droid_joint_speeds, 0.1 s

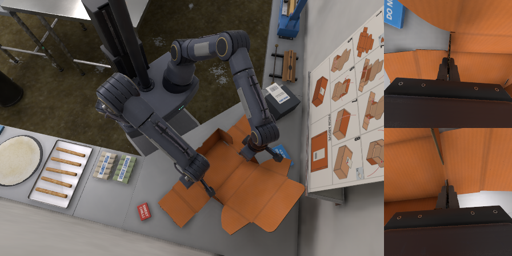R joints -28 41 -25 86 -3 63 9, 506 -141 49, -7 1 -100, 2 -100 -1, 3. L joints -16 51 -1 63 -18 73 24, 584 89 62, -3 -2 -100, 4 -100 2, 2. Torso joints 405. Base. Camera 648 -256 948, -32 26 -91, 66 75 -2

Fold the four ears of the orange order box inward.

[0.00, 0.00, 0.00, 0.00, 0.00, 0.00, 0.00, 0.95, 0.00, 0.00, 0.00, 0.00, 0.00, 0.00, 0.00, 1.00, 0.000, 0.000, 0.000, 0.00]
